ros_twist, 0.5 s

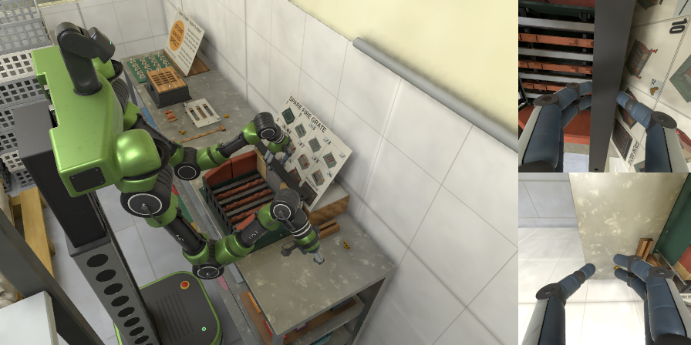R 483 -428 234, 29 3 -96, -10 100 0, 26, tips 0 -22 145, 12 21 146, -12 21 147. L 614 6 194, -5 1 -100, 100 0 -5, 30, tips 0 24 144, 12 -23 146, -12 -23 146. Base. Camera 24 -911 1247, 34 62 -71, 88 -48 1

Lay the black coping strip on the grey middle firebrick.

right_twist: {linear: {x: 0.000, y: 0.000, z: 0.000}, angular: {x: 0.00, y: 0.00, z: 0.00}}
right_gripper: {position: 0.026}
right_thumb: {thumb_x: 0.000, thumb_y: 0.000, thumb_z: 0.000}
right_index: {index_x: 0.000, index_y: 0.000, index_z: 0.000}
right_middle: {middle_x: 0.000, middle_y: 0.000, middle_z: 0.000}
left_twist: {linear: {x: -0.001, y: -0.001, z: -0.052}, angular: {x: 0.00, y: 0.00, z: 0.00}}
left_gripper: {position: 0.015}
left_thumb: {thumb_x: 0.000, thumb_y: 0.000, thumb_z: 0.000}
left_index: {index_x: 0.000, index_y: 0.000, index_z: 0.000}
left_middle: {middle_x: 0.000, middle_y: 0.000, middle_z: 0.000}
cmd_vel: {linear: {x: 0.000, y: 0.000}, angular: {z: 0.000}}
